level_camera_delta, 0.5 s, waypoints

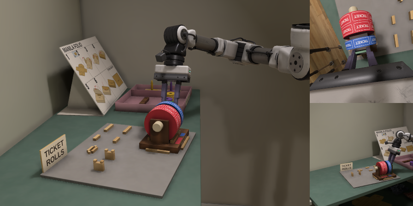R 42 308 979, -12 93 -35, -95 0 32, 29. Camera 429, -1 30 95, 100 2 0

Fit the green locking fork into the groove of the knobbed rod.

R500501500500500500515
